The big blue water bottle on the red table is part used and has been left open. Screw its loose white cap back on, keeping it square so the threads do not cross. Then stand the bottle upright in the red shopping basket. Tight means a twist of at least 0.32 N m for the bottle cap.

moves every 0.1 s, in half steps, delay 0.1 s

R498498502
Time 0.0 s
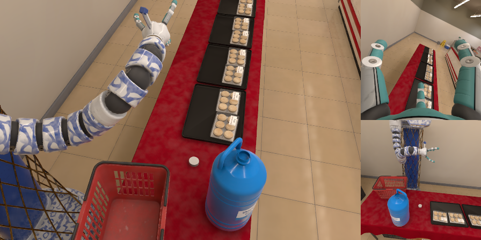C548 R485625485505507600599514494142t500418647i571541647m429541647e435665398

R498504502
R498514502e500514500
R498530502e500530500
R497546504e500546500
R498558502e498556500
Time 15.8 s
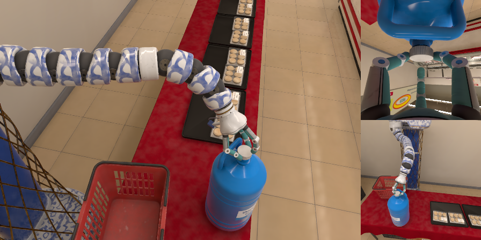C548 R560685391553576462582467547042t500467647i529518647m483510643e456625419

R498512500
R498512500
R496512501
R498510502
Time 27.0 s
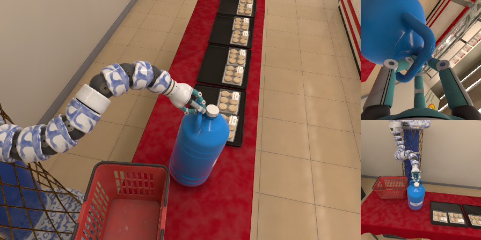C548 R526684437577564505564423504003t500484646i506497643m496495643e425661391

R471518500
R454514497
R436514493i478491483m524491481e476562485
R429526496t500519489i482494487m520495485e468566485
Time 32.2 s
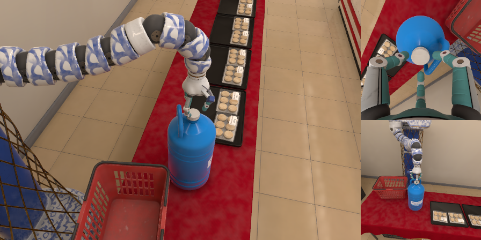C548 R518683437500600500400500500057t500464646i531518647m469518646e453617426

hold
R497502504e498488508
R497508504e498484512
R495518505e493486513
R495524505e494492509
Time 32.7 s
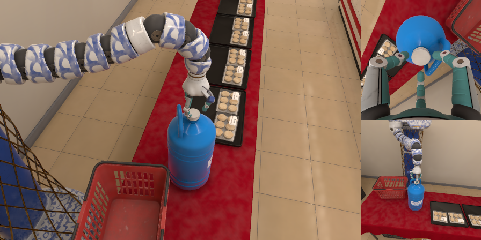C548 R518684437500600500400500500057t500464646i531518647m469518646e453616427

R493530503e495498507
R498528502e499508504
R498522502
R496516499500500500500
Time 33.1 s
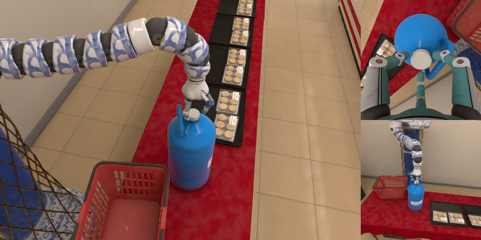C548 R518689438500600500400500500057t500464646i531518647m469518646e452616429

hold
R496502499
hold
Rt500505500i495497500m504498500
hold
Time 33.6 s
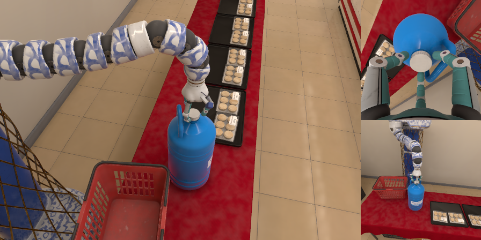C548 R517691438500600500400500500057t500464646i531518647m469518646e452617429

Rm504498500
Rt500505500i495497500m504498500
Rt500505500i495497500m504498500
Rt500500501i499499500m501500500
Rt500508497i488493495m512493496
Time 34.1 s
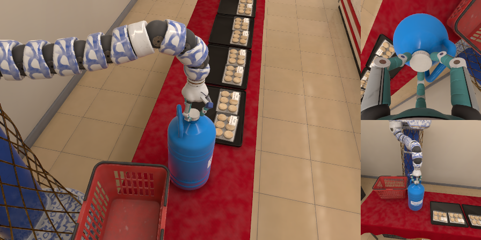C548 R518691438500600500400500500046t500470647i526515647m472516647e452617429

Rt500517492i478487488m523487489
Rt500524488i470483482m530483483
Rt500523490
Ri472484484
Rt500521491
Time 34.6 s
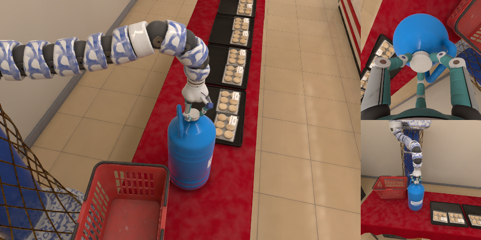C548 R518691438500600500400500500042t500472646i525514646m474515646e452617429

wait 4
R496492499
hold
hold
R496492499500542500500
R496492499500582500500
R496494499500614500500
R496494499500620498500
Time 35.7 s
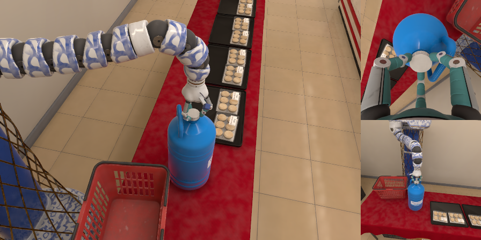C548 R517691438500600500402500520042t500471646i525513646m475515646e452615429

R496494499500622498500
R496494499500620500500i470487484
R498494500500618500500
R496494501500618500500
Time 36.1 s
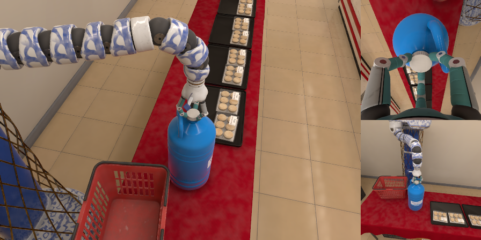C548 R517691438500600500439500580042t500471646i525512646m475516646e452610430

R496494501500618498500m527482484
R496494501500618498500
R498492502500616500500
R498492502500616500500
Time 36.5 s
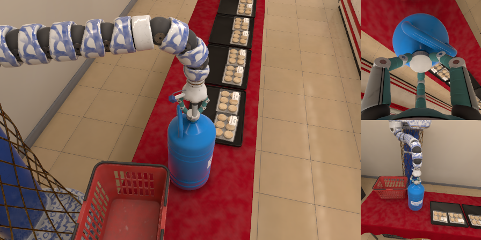C548 R517691438500600500506500600042t500472646i525513646m474515646e452608431

R498494502500618500500
R498494502500618500500
R498492502500618500500
R498492502500618500500
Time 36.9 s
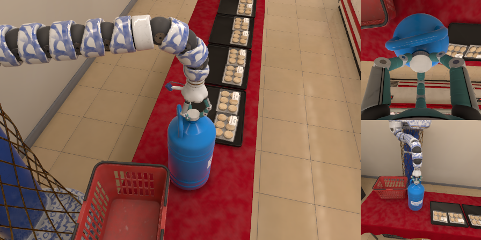C548 R517691438500600500569500573042t500471646i525513646m474515646e452608431

R498492500498618500500i471487484
R498492500498618500500
R498492500500616500500
R498492500500616500500
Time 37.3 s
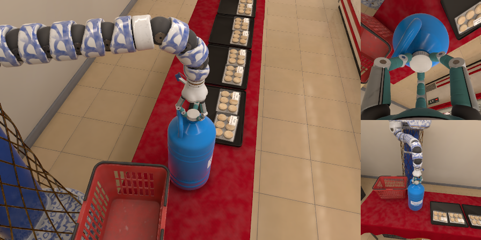C548 R517692438500600500599500511042t500471646i525513646m474515646e452608431

R498492500500618500500
R498492500500612500500
R498492500500596500500
R498492500500580500500i470488484m528482484
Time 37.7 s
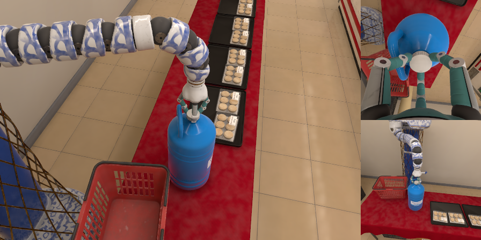C548 R517692438500600500587500451042t500471646i525514646m474515646e452608431

R498492500500568500500
R498492500500564500500
R496492499500564500500
R496492499500564500500i472486485m529484484
